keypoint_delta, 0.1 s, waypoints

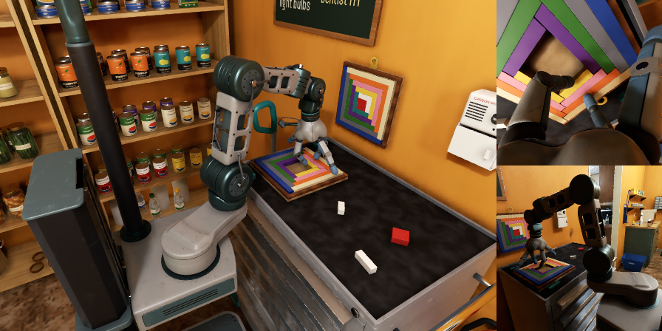R 209 567 934, 10 99 6, 87 -12 47, 29, tips 0 -25 158, 124 0 138, 0 23 157, -124 0 138. Base. Camera 1567, -1 54 84, 100 2 0

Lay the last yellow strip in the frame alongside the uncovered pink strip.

R500490504504500504496500500t500502499i500500500m500500500r501500501 B500500500
